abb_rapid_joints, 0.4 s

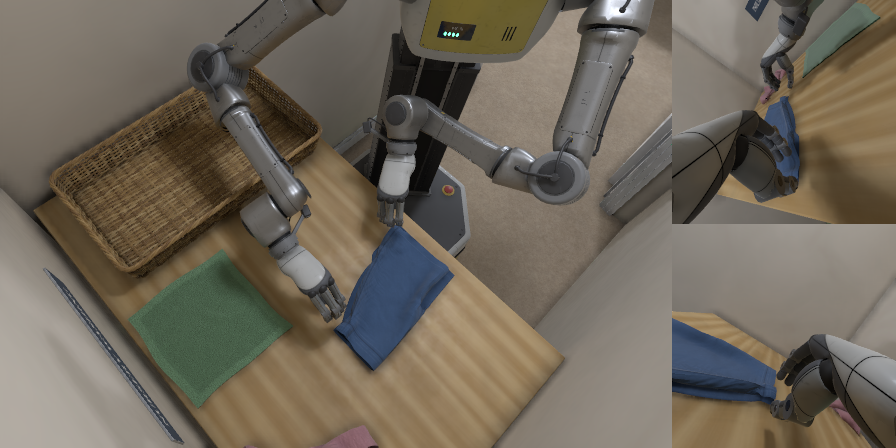R joints 5 52 -30 109 66 -17 -18, 585 -269 62, 37 37 -85, 67 52 52, 31, tips 15 27 134, 24 74 135, 7 74 135, -11 74 131. L joints 59 1 -110 113 11 -113 110, 355 -133 58, 20 19 -96, -95 27 -14, 30, tips 15 -28 134, 24 -74 136, 7 -74 135, -11 -74 131. Torso joints 812. Base. Camera 926 -310 1089, -46 4 -89, -2 100 6
T_ROB_R: MoveAbsJ [5.4,51.8,-29.8,109.1,66.4,-17.0,-17.9], vmax, fine, tool0;
T_ROB_R: g_MoveTo 30.6;
T_ROB_R: Set_thumb [14.7,27.2,134.4];
T_ROB_R: Set_index [24.4,74.0,135.3];
T_ROB_R: Set_middle [6.7,74.0,135.4];
T_ROB_R: Set_ring [-11.2,74.4,131.5];
T_ROB_L: MoveAbsJ [58.5,0.7,-109.9,112.8,11.5,-112.7,110.3], vmax, fine, tool0;
T_ROB_L: g_MoveTo 29.7;
T_ROB_L: Set_thumb [14.8,-27.7,134.5];
T_ROB_L: Set_index [24.5,-73.6,135.6];
T_ROB_L: Set_middle [6.9,-73.7,135.4];
T_ROB_L: Set_ring [-11.5,-74.3,131.1];
Set_torso [811.9];
Set_base [0.0,0.0,0.0];

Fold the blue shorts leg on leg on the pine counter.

T_ROB_R: MoveAbsJ [4.6,49.8,-27.9,109.6,62.6,-19.5,-14.8], vmax, fine, tool0;
T_ROB_R: g_MoveTo 37.7;
T_ROB_R: Set_thumb [14.2,22.7,134.4];
T_ROB_R: Set_index [24.4,79.0,135.3];
T_ROB_R: Set_middle [6.7,79.0,135.4];
T_ROB_R: Set_ring [-11.2,79.4,131.5];
T_ROB_L: MoveAbsJ [59.3,3.0,-109.2,114.6,11.6,-110.4,109.1], vmax, fine, tool0;
T_ROB_L: g_MoveTo 36.6;
T_ROB_L: Set_thumb [14.3,-23.2,134.5];
T_ROB_L: Set_index [24.5,-78.1,135.6];
T_ROB_L: Set_middle [6.9,-78.2,135.4];
T_ROB_L: Set_ring [-11.5,-78.8,131.2];
Set_base [0.1,0.0,0.0];
